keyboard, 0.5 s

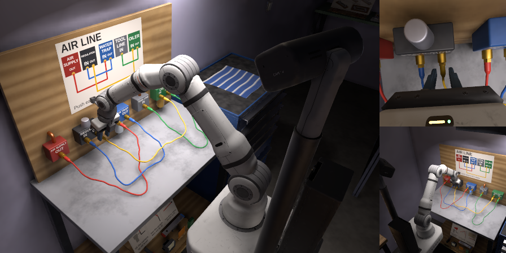R -333 837 1000, -24 95 19, 61 0 79, 30. Base. Camera 975, 3 61 79, 100 -5 0

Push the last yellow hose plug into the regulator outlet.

> d48 r56 s30 z40
